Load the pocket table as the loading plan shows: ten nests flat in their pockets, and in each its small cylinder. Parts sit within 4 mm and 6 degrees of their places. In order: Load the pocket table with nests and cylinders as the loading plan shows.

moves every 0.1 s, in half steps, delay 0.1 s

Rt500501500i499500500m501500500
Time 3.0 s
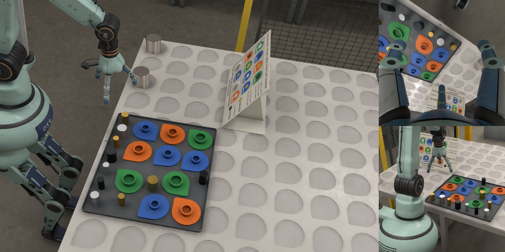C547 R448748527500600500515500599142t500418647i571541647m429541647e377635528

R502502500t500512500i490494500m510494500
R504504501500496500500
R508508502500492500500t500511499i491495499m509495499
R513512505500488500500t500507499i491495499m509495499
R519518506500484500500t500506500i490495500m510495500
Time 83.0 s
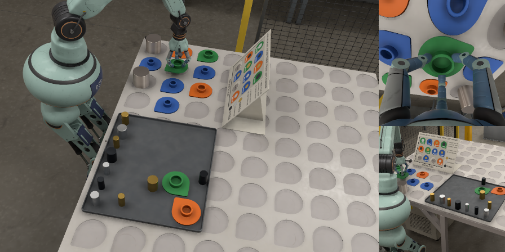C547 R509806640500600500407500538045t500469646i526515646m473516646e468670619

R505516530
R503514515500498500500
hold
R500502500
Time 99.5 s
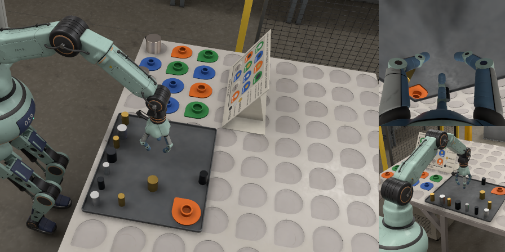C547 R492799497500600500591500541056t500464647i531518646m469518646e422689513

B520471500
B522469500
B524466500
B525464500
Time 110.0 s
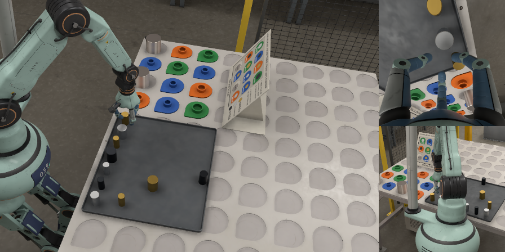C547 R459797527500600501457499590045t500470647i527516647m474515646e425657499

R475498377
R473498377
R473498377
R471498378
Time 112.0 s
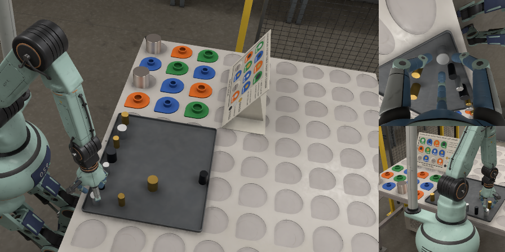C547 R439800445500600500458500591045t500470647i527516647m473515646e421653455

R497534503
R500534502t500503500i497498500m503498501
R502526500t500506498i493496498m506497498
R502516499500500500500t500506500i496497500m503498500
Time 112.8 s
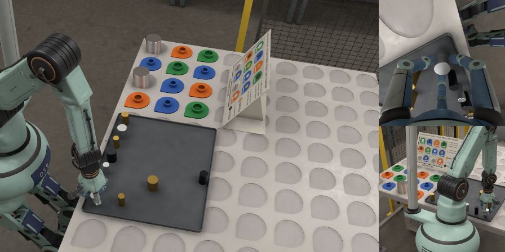C547 R438808445499600500458500591031t500477647i520512647m479512647e428659453

Rt500501499i499500499m504498500
Rt500506497i492495496m507496497
Rt500516492i480488488m519489489
Rt500520490i475485485m523487486
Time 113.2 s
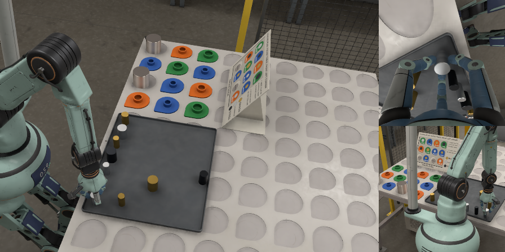C547 R438808445499600500458500591026t500480646i519511646m481511646e428659453

Ri476486486
hold
R500494500
R500482502t500518491
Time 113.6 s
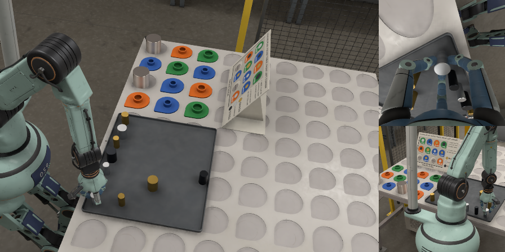C547 R438808445500600500458500591025t500480646i518510646m481511646e428659453

R499464506
R500450510
R504436526t500520490i476486485m523487485
R510430545500500500500t500522489i473484483m526485483
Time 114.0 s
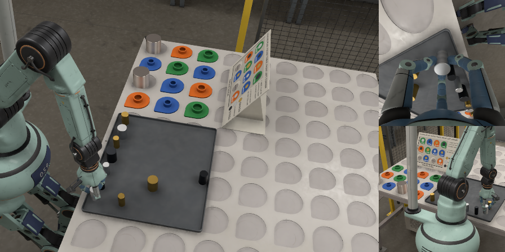C547 R439797448500600500458500591025t500480646i518510646m481511646e419650458

R514440571t500524487i470482479m529484480
R519454595t500525486i469482478m530483479
R523474612
R525490621
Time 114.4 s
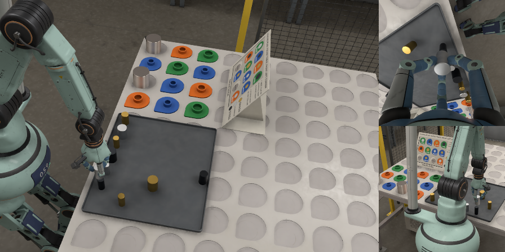C547 R442787467500600499458501591025t500481646i518510646m482511646e410644470

R527500623
R528502626
R525504623
R525506623
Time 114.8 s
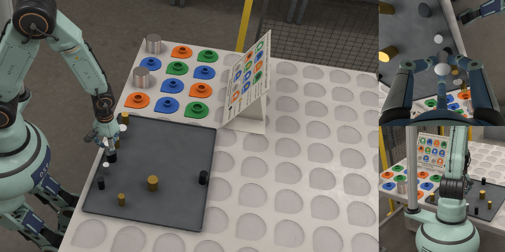C547 R448787493500600499458501591025t500481646i518510646m482511646e413645482

R526506625
R527506623
R524506625
R524506625
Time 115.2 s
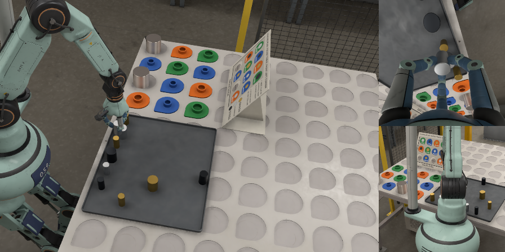C547 R453788520500600499458501591025t500481646i518511646m482511646e417650495

R525506623502502500500
R527506623
R527506623
R525508621
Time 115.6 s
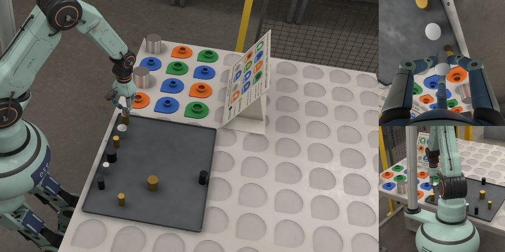C547 R458789547500600499459501591025t500481646i518511646m482511646e421658510

R524512618
R524516617
R521522603
R518526588
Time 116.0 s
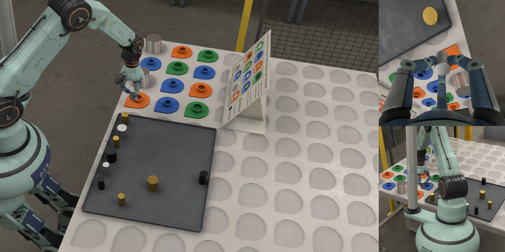C547 R463793572500600499459501591025t500481646i518511646m482511646e423670524

R514530565
R510532545
R507526524
R502518509
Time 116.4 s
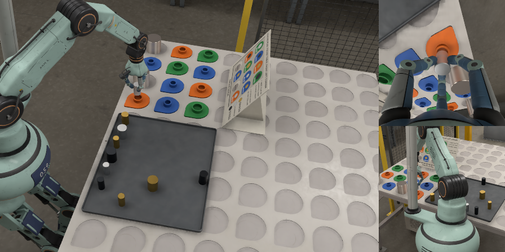C547 R465799583500600499458501591025t500481646i518511646m482511646e425679531

R501510502
R500504500
hold
hold
R500510498
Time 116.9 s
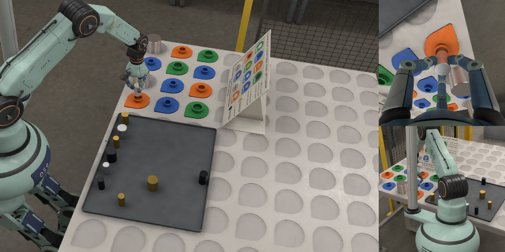C547 R465800583500600500459500591025t500481646i518511646m482511646e425680531

R502520499500500502500
R502522499
R502518500500500502500
R500520500
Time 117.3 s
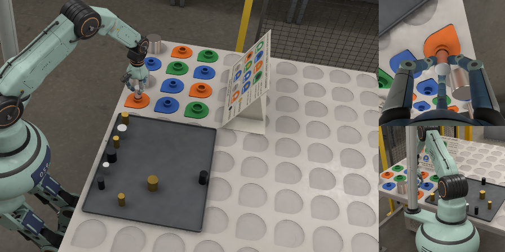C547 R465804583499600499459500591025t500481646i518511646m482511646e427683532

R500522500t500519491i476486485m524487485
R500518500t500507497i491495496m509495496
R500514500t500499500i501500500m499500500
Rt500497500i502502500m497501500
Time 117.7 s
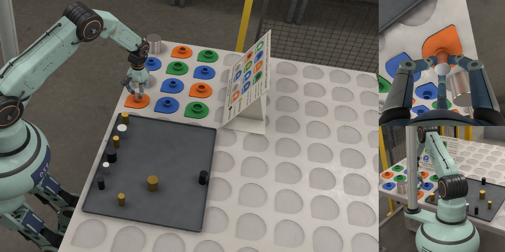C547 R465809583498600499459500591026t500480646i519511646m481511646e428686534

Rt500495500i504502500m496502500
Rt500492500i506504500m494504500
Rt500493500
Ri503502500m497502500
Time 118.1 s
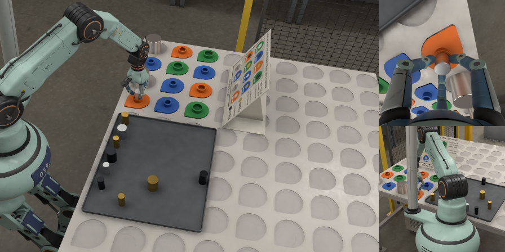C547 R466809583498600499459500591038t500473646i524514646m476514646e428686534

hold
R500490500
R498476500
R498464491
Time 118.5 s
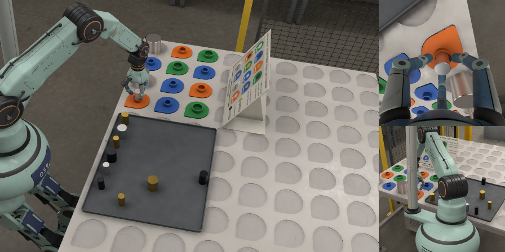C547 R466807583499600499459500591043t500470646i525515646m474515646e427684533

R499458479t500503500i498499500m502499500
R499458451t500505499i493496498m506496498
R497464423500502500500t500502500i498499500m502499500
R495474396t500506498i492495497m508495497
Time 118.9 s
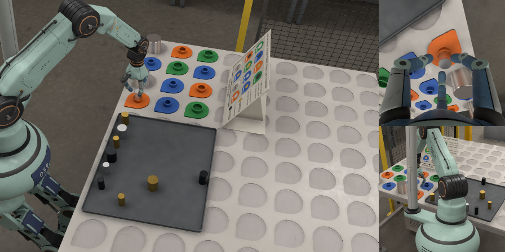C547 R465799575499600500459500591036t500474646i522513646m477513645e426674525

R494482384t500499501i502501501m498501501
R496488378498502500500t500505499i494496498m506497499
R496494376t500497501i504502502m496502502
R494498375t500498501
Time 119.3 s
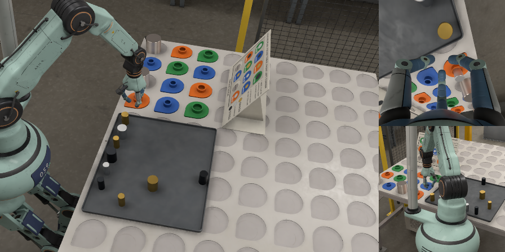C547 R464795550499600500460500592029t500476646i519511645m480511645e426663511

R494500375
R495500373500502500500m498501501
R496500376
R496500376498502500500
